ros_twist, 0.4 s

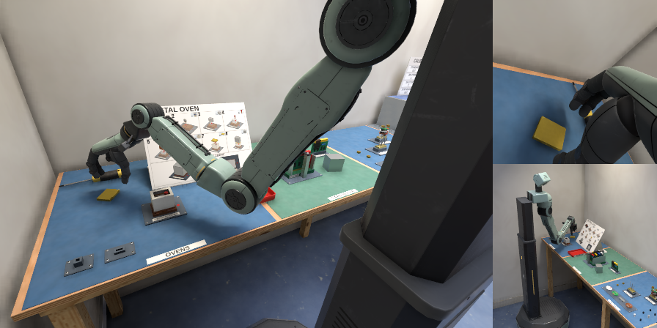R 566 420 82, 11 9 -99, 60 79 14, 71, tips 20 11 149, 31 101 150, 9 101 150, -13 48 79. Base. Camera -196 345 483, 77 -43 -46, -46 -89 6

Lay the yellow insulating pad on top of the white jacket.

twist: {linear: {x: 0.042, y: 0.039, z: -0.063}, angular: {x: -0.21, y: 0.19, z: 0.24}}
gripper: {position: 0.071}
thumb: {thumb_x: 0.000, thumb_y: 0.000, thumb_z: 0.000}
index: {index_x: 0.000, index_y: 0.000, index_z: 0.000}
middle: {middle_x: 0.000, middle_y: 0.000, middle_z: 0.000}
ring: {ring_x: 0.000, ring_y: 0.000, ring_z: 0.000}
cmd_vel: {linear: {x: 0.000, y: 0.000}, angular: {z: 0.000}}
